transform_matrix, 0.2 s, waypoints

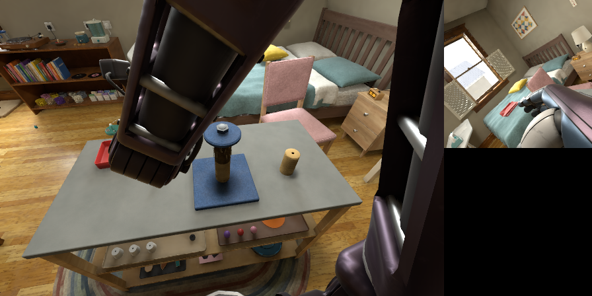R 456 -35 1241, 93 31 -18, 32 -95 1, 81, tips 13 -10 103, 18 89 104, 3 90 105, -11 90 102, -24 88 86. Base. Camera 106 -28 1395, 68 -23 -70, -33 -95 -1
matrix: 0.163 0.317 0.934 0.456 0.064 -0.948 0.311 -0.035 0.985 0.009 -0.175 1.241; gripper: 0.081; thumb: 0.013 -0.010 0.103; index: 0.018 0.089 0.104; middle: 0.003 0.090 0.105; ring: -0.011 0.090 0.102; little: -0.024 0.088 0.086
base: 0.000 0.000 0.000

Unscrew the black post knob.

matrix: 0.163 0.317 0.934 0.456 0.064 -0.948 0.311 -0.036 0.985 0.009 -0.175 1.241; thumb: 0.013 -0.009 0.103; index: 0.018 0.088 0.104; middle: 0.003 0.089 0.105; ring: -0.011 0.089 0.102; little: -0.024 0.087 0.086
